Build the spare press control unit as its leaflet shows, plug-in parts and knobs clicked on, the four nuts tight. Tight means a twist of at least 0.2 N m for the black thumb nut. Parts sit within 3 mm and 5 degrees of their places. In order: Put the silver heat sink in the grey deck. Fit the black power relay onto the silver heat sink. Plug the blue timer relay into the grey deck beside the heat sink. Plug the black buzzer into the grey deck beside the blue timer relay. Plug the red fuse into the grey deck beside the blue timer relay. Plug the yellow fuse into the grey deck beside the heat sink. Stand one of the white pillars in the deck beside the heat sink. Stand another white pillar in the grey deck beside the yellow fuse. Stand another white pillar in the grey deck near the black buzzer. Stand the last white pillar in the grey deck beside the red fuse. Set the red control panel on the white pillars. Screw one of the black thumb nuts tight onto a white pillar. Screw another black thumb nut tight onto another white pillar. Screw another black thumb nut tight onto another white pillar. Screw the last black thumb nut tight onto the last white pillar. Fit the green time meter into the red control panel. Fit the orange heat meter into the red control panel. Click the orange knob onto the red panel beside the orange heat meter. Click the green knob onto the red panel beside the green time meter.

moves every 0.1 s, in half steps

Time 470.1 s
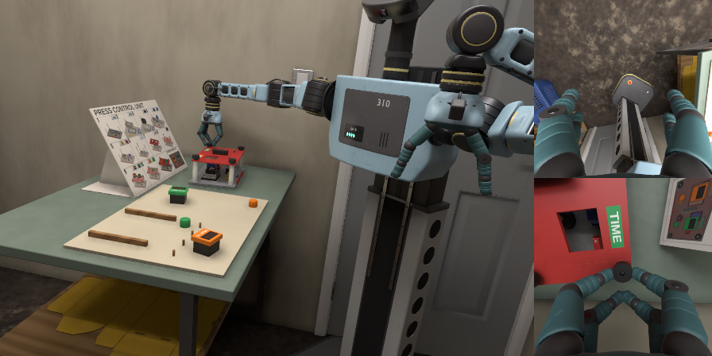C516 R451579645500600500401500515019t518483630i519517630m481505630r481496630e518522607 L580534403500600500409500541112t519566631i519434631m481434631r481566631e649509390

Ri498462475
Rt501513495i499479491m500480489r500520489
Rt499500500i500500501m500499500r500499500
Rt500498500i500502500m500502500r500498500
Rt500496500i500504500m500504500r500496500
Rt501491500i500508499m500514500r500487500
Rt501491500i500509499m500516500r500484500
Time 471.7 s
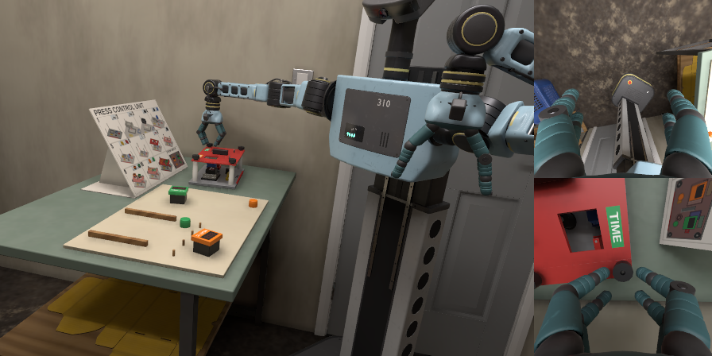C516 R451579645500600499401500517033t519475631i519525631m481525631r481476631e517522607 L580534403500600500409500541112t519566631i519434631m481434631r481566631e649509390

R503476499t500482500i500518500m500518500r500482500
R503454492502498501500
R505444460502484501500i500512500m500512500r500488500
R509448421500466500500
R512460388500452500500e555512518
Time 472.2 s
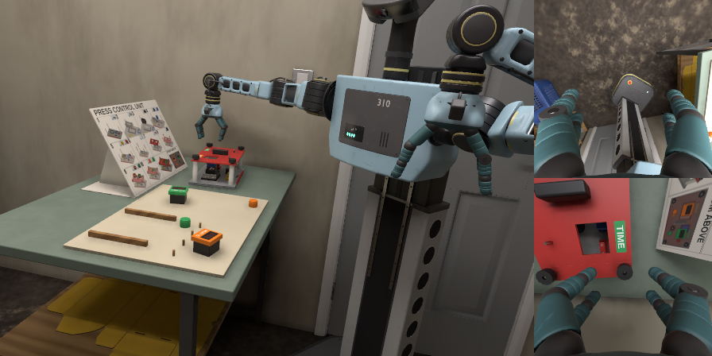C516 R451571639500600501400500509068t519458631i519542631m481542631r481459631e522521609 L580534403500600500409500541112t519566631i519434631m481434631r481566631e649509390

R512472369498444499500
R510480362498442499500
R509486360498440499500
R507490359498438499500
R505492358496438499500e494502498
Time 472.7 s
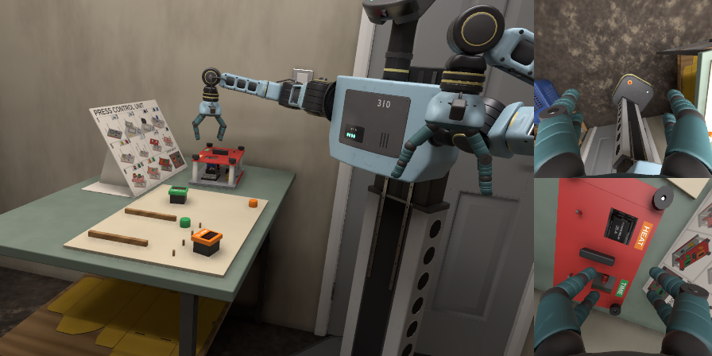C516 R453567611499600502405500468069t519457631i519542631m481542631r481458631e529522611 L580534403500600500409500541112t519566631i519434631m481434631r481566631e649509390

R500494359497438497500e481506494
R498496358497436497500
R496498360498436499500
R494502359498436499500
R492506358498436499500
